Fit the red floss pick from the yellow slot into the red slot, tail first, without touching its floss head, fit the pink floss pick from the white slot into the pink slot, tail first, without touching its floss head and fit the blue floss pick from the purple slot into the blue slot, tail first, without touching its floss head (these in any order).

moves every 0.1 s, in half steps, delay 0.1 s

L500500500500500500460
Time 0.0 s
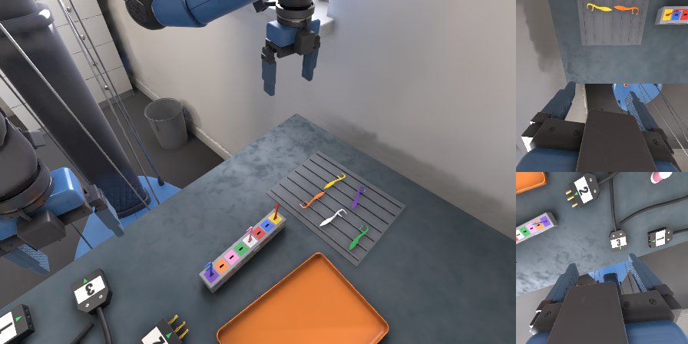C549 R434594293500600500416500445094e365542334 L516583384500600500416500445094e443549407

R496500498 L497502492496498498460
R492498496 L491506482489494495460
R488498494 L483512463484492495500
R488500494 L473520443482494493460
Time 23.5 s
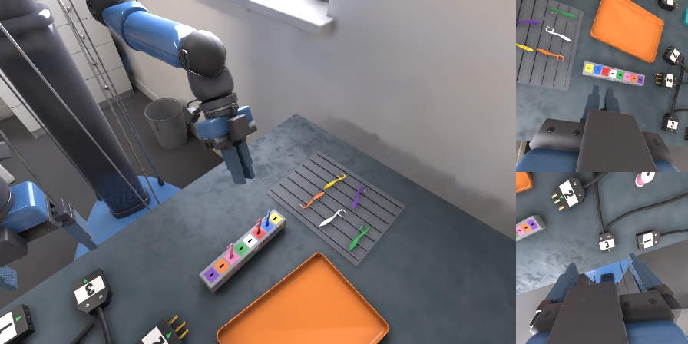C549 R425594288500600500416500445094e360544334 L492603332528585454430485430013e419552415

hold
hold
hold
hold
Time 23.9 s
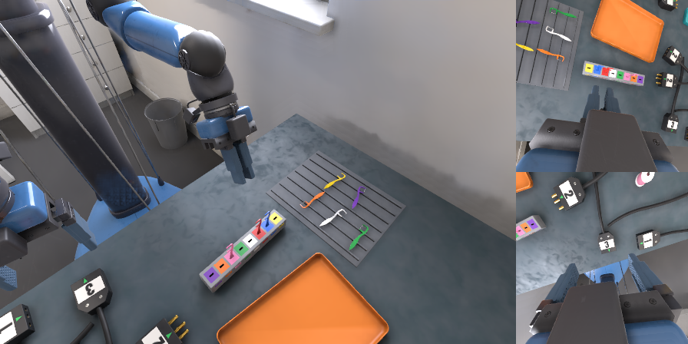C549 R425594288500600500416500445094e360544334 L492603332528585454430485430013e419552415

done
